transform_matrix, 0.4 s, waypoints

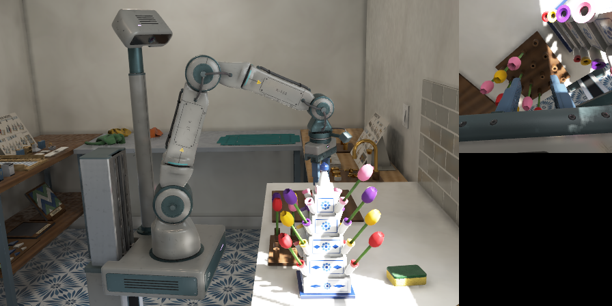R 491 128 1189, 2 6 -100, -50 -86 -7, 44. Base. Camera 477 -1297 1608, -18 96 -23, 98 17 -4
matrix: 0.865 -0.502 0.022 0.491 -0.502 -0.862 0.064 0.128 -0.013 -0.067 -0.998 1.189; gripper: 0.044
base: 0.000 0.000 0.000

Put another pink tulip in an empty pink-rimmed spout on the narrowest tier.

matrix: 0.897 -0.441 0.000 0.518 -0.441 -0.897 0.005 0.182 -0.002 -0.004 -1.000 1.120
